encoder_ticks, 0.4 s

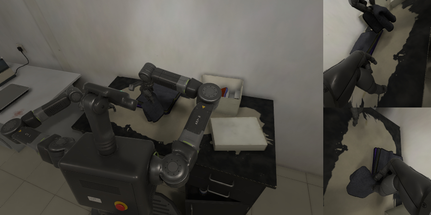R joints 116 20 -86 94 89 -81 22, 511 2 179, -8 -29 -96, 61 74 -27, 4, tips 13 29 125, 17 51 126, 7 45 63, -10 43 56, -22 42 51. L joints 85 80 -67 120 101 -57 -17, 448 267 104, 4 -5 -100, -59 80 -7, 47, tips 15 -5 125, 15 -90 125, 6 -43 74, -10 -40 66, -22 -39 60. Torso joints 150. Base. Camera -209 -303 870, 68 23 -70, 22 -97 -10
3363,2275,1075,3115,3060,1129,2297,4,13,29,125,17,51,126,7,45,63,-10,43,56,-22,42,51,3010,2961,1284,3415,3199,1403,1851,47,15,-5,125,15,-90,125,6,-43,74,-10,-40,66,-22,-39,60,150,0,0,2048

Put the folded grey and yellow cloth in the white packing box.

3397,2510,1063,3278,2952,1140,2523,0,16,45,121,19,39,121,7,45,63,-10,42,56,-22,42,51,3077,2854,1246,3539,2893,1366,2493,47,15,-5,125,15,-90,125,6,-43,74,-10,-40,66,-21,-39,59,150,0,0,2048
